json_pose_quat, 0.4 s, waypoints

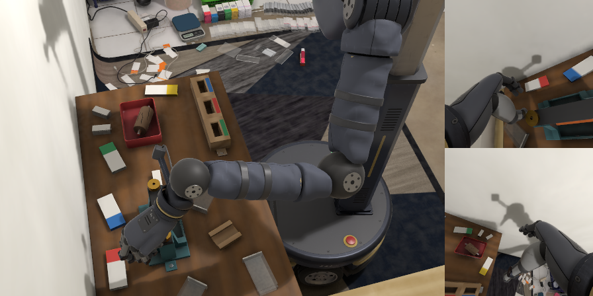R 543 6 403, 0 0 -100, 100 0 0, 96, tips 15 -12 123, 21 106 124, 4 106 125, -13 107 122, -28 104 102. L 515 523 106, 0 0 -100, -88 -47 0, 36, tips 13 -22 124, 24 -73 125, 7 -73 125, -10 -40 66, -21 -39 60. Camera 360 993 1029, 0 -62 -79, -100 1 -1
{"right": {"position": [0.543, 0.006, 0.403], "rotation": [0.000, 0.707, 0.707, -0.001], "gripper": 0.096, "thumb": [0.015, -0.012, 0.123], "index": [0.021, 0.106, 0.124], "middle": [0.004, 0.106, 0.125], "ring": [-0.013, 0.107, 0.122], "little": [-0.028, 0.104, 0.102]}, "left": {"position": [0.515, 0.523, 0.106], "rotation": [0.002, 0.858, -0.513, -0.001], "gripper": 0.036, "thumb": [0.013, -0.022, 0.124], "index": [0.024, -0.073, 0.125], "middle": [0.007, -0.073, 0.125], "ring": [-0.010, -0.040, 0.066], "little": [-0.021, -0.039, 0.060]}}

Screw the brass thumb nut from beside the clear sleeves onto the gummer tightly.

{"right": {"position": [0.542, 0.006, 0.403]}, "left": {"position": [0.516, 0.496, 0.106], "rotation": [0.002, 0.858, -0.513, 0.000], "gripper": 0.039, "thumb": [0.017, -0.019, 0.124], "ring": [-0.010, -0.040, 0.065]}}
